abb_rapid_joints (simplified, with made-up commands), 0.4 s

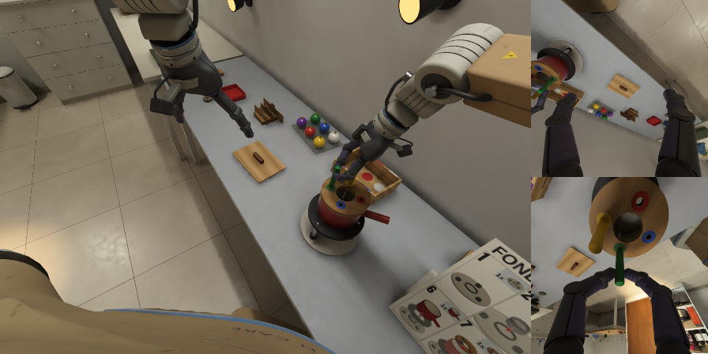R joints 103 -2 -119 53 -52 41 -29, 486 -20 1050, -6 37 -93, -99 -14 1, 9, tips 0 -13 145, 0 13 146. L joints 140 32 -116 117 -71 24 83, 390 242 1192, 25 0 -97, -3 100 0, 126, tips 0 74 146, 0 -74 147. Torso joints 599. Base. Camera 90 27 1464, 60 21 -77, 33 -94 0
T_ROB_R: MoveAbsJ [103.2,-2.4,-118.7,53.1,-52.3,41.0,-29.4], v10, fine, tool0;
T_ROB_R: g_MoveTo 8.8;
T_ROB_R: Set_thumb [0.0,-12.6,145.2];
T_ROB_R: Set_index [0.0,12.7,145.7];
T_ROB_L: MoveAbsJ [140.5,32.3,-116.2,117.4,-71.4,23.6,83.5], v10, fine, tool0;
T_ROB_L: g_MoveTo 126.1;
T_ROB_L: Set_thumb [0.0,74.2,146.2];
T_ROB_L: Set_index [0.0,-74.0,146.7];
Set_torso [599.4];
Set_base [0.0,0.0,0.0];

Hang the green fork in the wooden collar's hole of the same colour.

T_ROB_R: MoveAbsJ [102.2,-2.6,-119.0,52.6,-51.6,40.3,-29.6], v30, fine, tool0;
T_ROB_R: g_MoveTo 15.4;
T_ROB_R: Set_thumb [0.0,-17.0,145.3];
T_ROB_R: Set_index [0.0,17.5,146.2];
T_ROB_L: Set_thumb [0.0,74.5,146.3];
T_ROB_L: Set_index [0.0,-74.1,146.7];
